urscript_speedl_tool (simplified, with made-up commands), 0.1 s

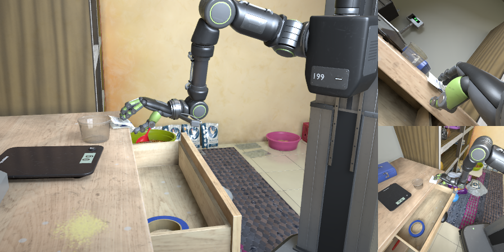R -171 308 1081, -74 61 -26, -58 -79 -20, 43, tips 16 20 113, 25 79 114, 7 80 114, -11 80 111, -28 80 98. Camera 473, 0 28 96, 100 0 0

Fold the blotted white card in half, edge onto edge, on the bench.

speedl(in_tool([0.001, 0.020, -0.076, 0.18, 0.05, -0.07]), a=5)
rq_move(143)
set_thumb([0.000, 0.000, 0.000])
set_index([0.000, 0.018, 0.000])
set_middle([0.000, 0.020, 0.000])
set_ring([0.000, -0.010, 0.000])
set_little([0.000, 0.000, 0.000])
